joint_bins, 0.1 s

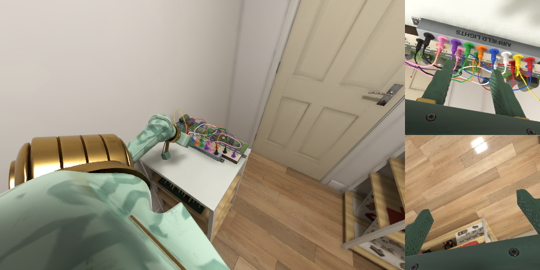R joints 17 140 -10 122 162 -87 39, 293 -398 421, 0 0 -100, 0 100 0, 110. L joints -22 33 32 129 62 -91 42, 351 477 148, 59 16 -79, -27 96 -1, 47. Torso joints 417. Base. Head 50 42. Camera 94 64 621, 48 57 -67, 77 -64 0

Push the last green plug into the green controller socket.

128 128 128 128 128 128 128 255 121 126 135 134 132 127 128 202 128 128 128 128 128 128
